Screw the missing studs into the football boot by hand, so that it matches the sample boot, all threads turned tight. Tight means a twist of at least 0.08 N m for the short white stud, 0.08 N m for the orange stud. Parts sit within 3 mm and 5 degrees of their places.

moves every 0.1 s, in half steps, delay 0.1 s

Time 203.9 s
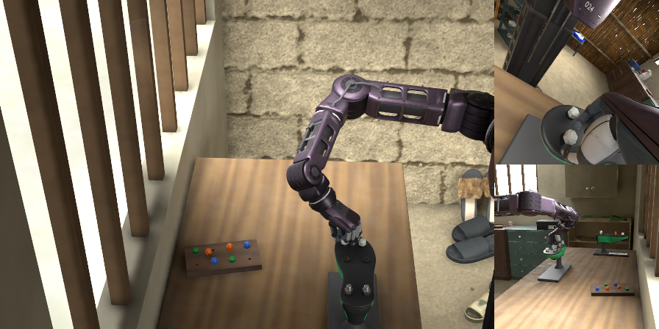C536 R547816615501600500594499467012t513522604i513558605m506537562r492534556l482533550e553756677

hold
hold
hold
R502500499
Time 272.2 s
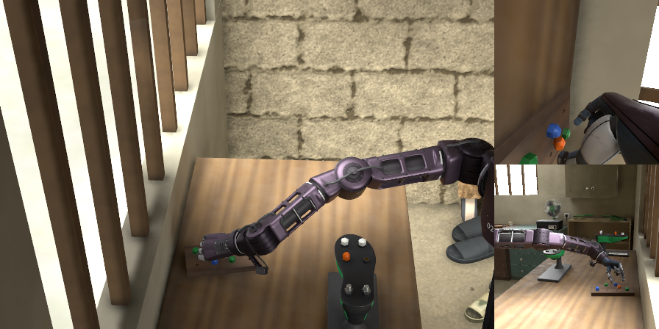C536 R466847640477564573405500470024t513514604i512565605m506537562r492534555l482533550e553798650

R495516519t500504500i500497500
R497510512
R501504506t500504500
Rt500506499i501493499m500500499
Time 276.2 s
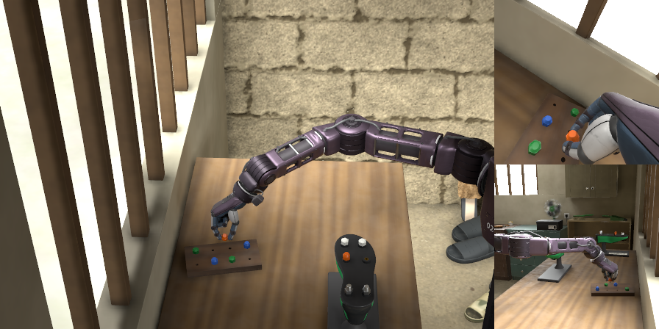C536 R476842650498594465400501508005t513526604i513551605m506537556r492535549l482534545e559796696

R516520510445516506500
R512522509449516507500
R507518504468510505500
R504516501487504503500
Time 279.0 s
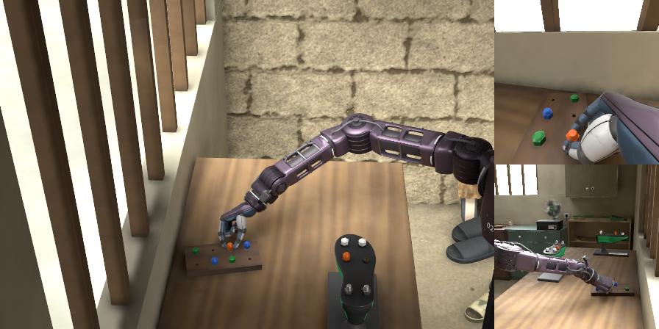C536 R478851652489576436402501518006t513526604i513552605m506537556r492535549l482534545e565802705

Rt500497500i500503500
Rt500495500i500506500
Rt499490500i499511500m500499502r500500502l500500501
Rt499489500i499512500m500500505l500500502
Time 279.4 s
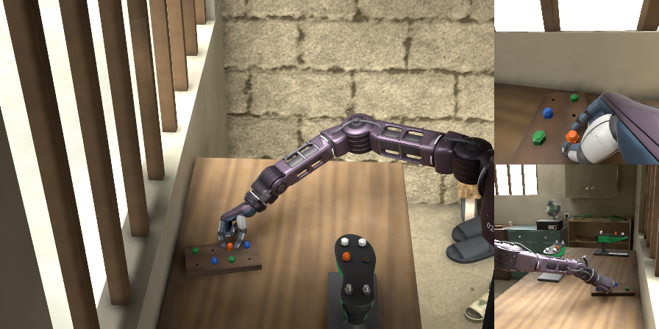C536 R478851652489576436402501518013t514521604i514557605m506537556r492535550l482534545e565802705

Rt499489500i499511500l500500503
Rt499494500i499508500m500500504r500500502
Rt499500500i499506500
Rt500503500r500499504l500499502
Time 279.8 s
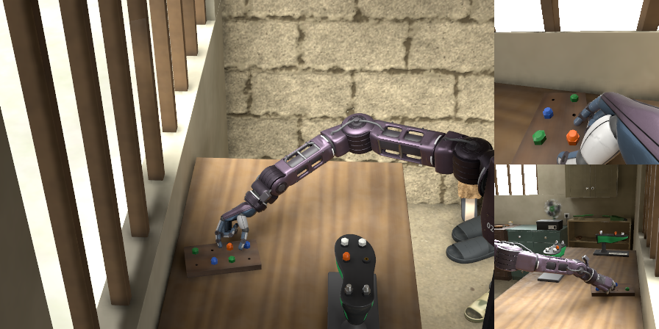C536 R478851652489576436402501518026t513512604i513567605m506536561r492535552l482534548e565802705

Rt500508500i500495500r500499502
Rt500508500i500492500m500500498r500500499l501500499
Rm500500497
Rt500504499i500494499
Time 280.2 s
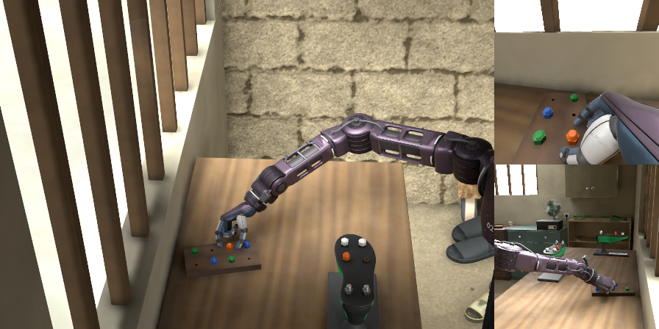C536 R478851652489576436402501519016t513520604i513562605m506536560r492534553l482533548e565802705

Rt500501500m500500498r500500498l500500499
R502498499t500498500i500499500m499500500r499500500
R502496500t500494501i500504501m500500502r499500502l500500501
R503490503t499492501i499506501m500500504
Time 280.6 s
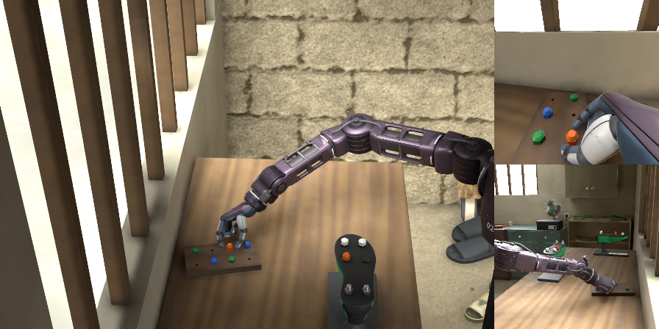C536 R478851652489576436402501518016t513519604i513560605m505536559r491534552l482534547e565802705

R503486505r500500502
R503482505509498498500i500503500r500500502l500500501
R503478503521492497500
R502474499538486497500e488476483
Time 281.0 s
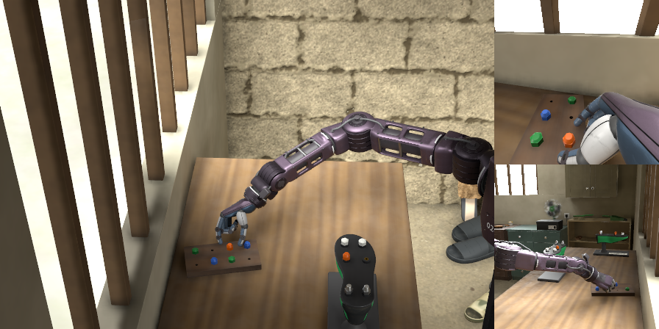C536 R478848653492580441401502516024t512513605i513565605m505536562r491534555l482534549e565801705

R501474496550482495500l500499501
R500474490556480497500
R499476487556478499500
R499478485549480499500
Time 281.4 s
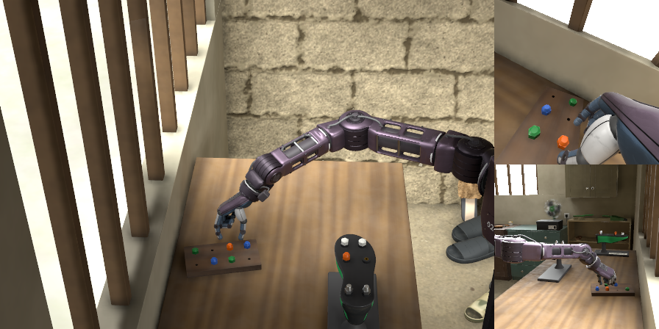C536 R478844653500597475400500502025t512513605i513565605m505536562r491534555l482533550e560795698

R501484486541486501500
R501488488530490503500
R502492492520492503500
R503496497510496500500
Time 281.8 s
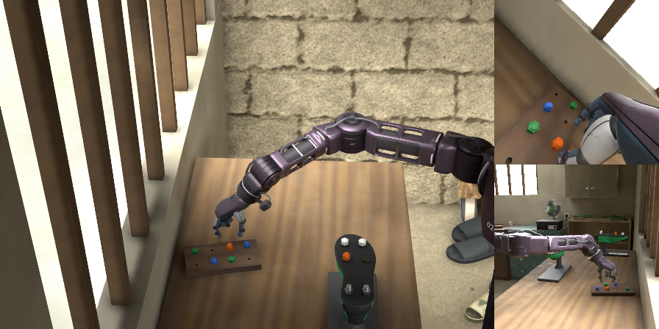C536 R478841651500600499400500493025t512513605i513565605m505536562r491534555l482533550e558793692

hold
hold
R500516498t500506499i500495500
R500532498
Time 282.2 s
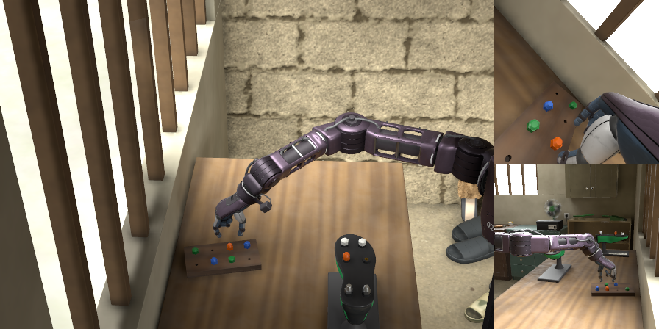C536 R478842651500600500400500493024t512514605i513565605m505536562r491534555l482533550e557793691

R500538498500498500500i500495500
R500534498t500504500i500495500
R502526499i500495500
R502516499t500503500i500495500
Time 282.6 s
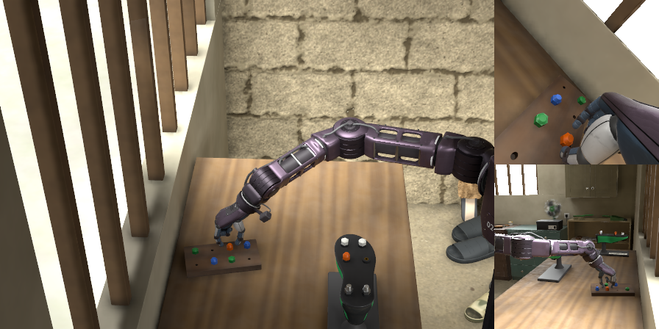C536 R477850651500600500400500492014t513520604i513558605m505536562r491534555l482533550e557796690

Rt500503500i500495500
R502500500t500504500i500495500
Ri500495500
Rt500504500i500495500
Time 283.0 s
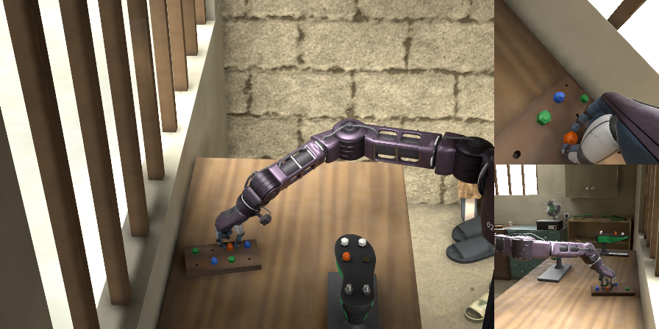C536 R477851651500600500400500492008t513524604i513552605m505536562r491534555l482533550e557797690

Rt500504500i501495500
Rt500500501i500497500
Rt501508498i502491497m500500499r500500499
R502500499t502516494i503484493m500500497r500500497l501500498
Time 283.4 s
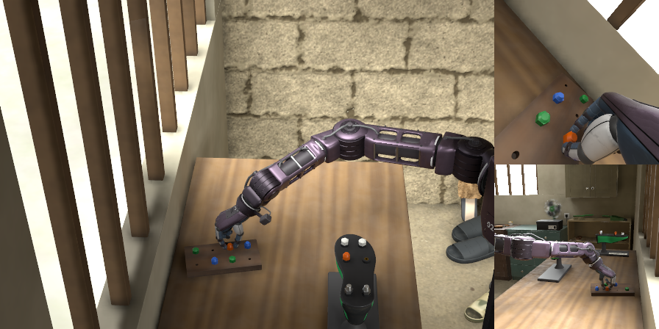C536 R477851651500600500400500492006t513524605i513550606m505536562r491534555l482533550e557797690

R502498499t503523491i504479490e500492500
R502486499m500500497e500480500
R502470499t502522491i503479490m500500497r500500498l501500498e500470500
R502454499r500500498e500464502
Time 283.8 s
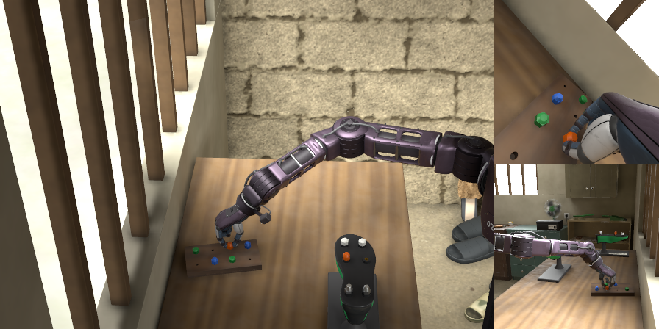C536 R477849651500600500400500492004t513526604i513549605m506536559r491534553l482533548e557795690

R504452499m500500497r500500498l501500498e501462502
R504458501e500464502
R502466500t503522492m500500497r500500498l500500498e500466500
R502464499e500466500
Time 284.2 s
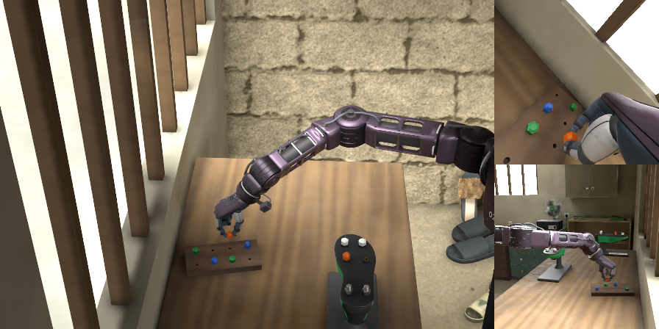C536 R477839651500600500400500492003t512526604i514549605m506537555r492534550l483533546e557785690

R502462499e500464500
R502460499t504522492m500501498r500501498l500501499e500464500
R502464500e500466500
R502470500e500468500
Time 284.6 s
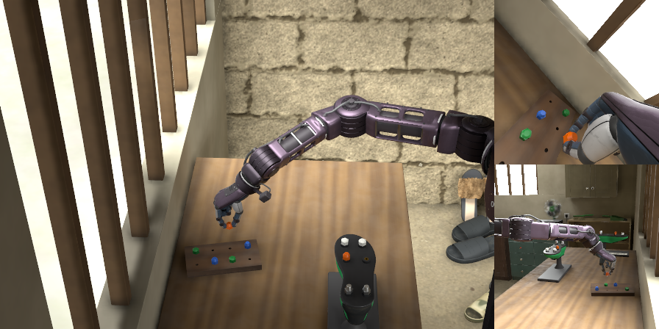C536 R477831651500600500400500492004t512526604i514549605m506537553r492534548l482533544e557777690

R502482499e500474498
hold
Rt504522491r500501499l500501499
R502498500
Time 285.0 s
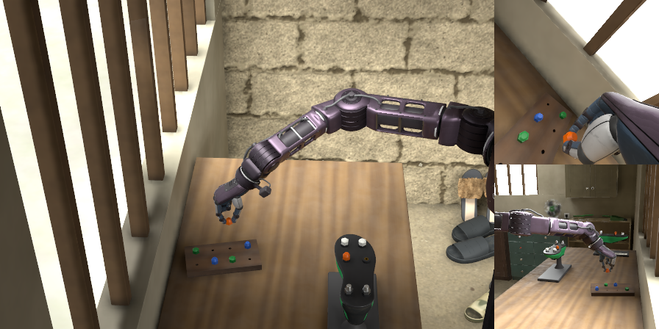C536 R477829651500600500400500492004t513526604i514549605m506538553r492535548l482534544e557774690

hold
hold
R504492499
R504484499
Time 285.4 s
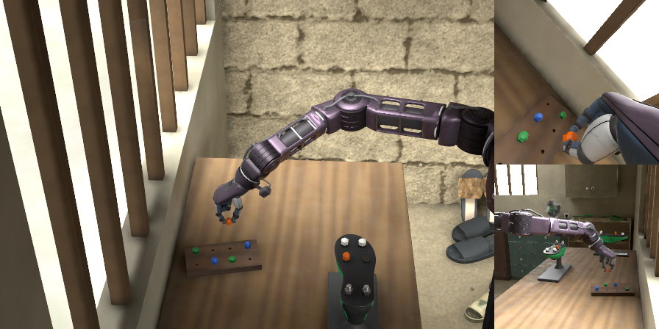C536 R477829651500600500400500492004t513526604i514549605m506538553r492535547l482535543e557774690

R502478499
R504476499
R512470495
R519462488
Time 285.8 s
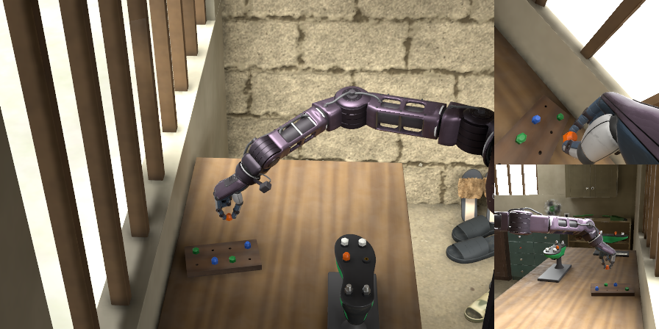C536 R478825651500600500400500492004t513526604i514549605m506538553r492535547l482535543e557773691

R536460480500486500500
R550464471500466500500
R560472465500448500500
R564478462500434500500
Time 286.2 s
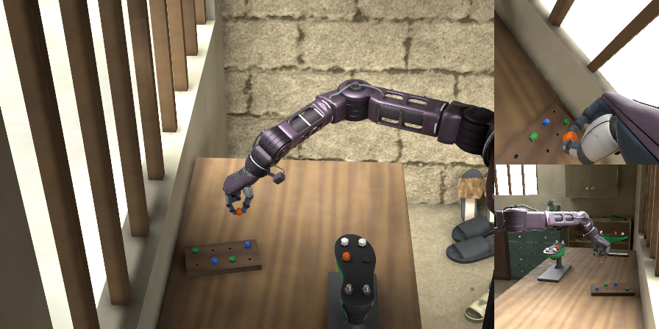C536 R487817645500600500405500470004t513526604i514549605m506538553r492535547l482535543e560770697

R565482460500428500500
R565482460500426498500
R565482460499428498500
R567482460498428500500e504498507
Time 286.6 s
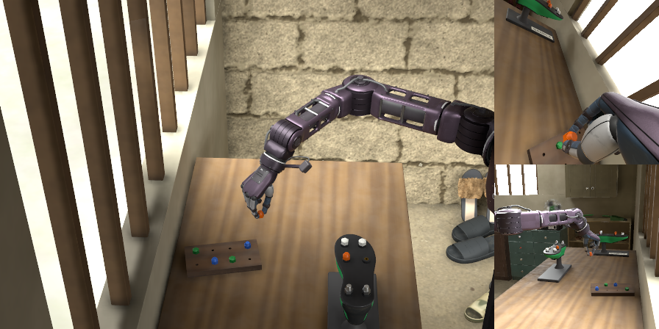C536 R501813637500600500432500426004t513526604i514549605m506538553r492535547l482535543e563771702

R567482460500426500500e499496498
R565484460500426500500e493498488
R565484458499426498500e490496481
R565484458499426498500e486498474
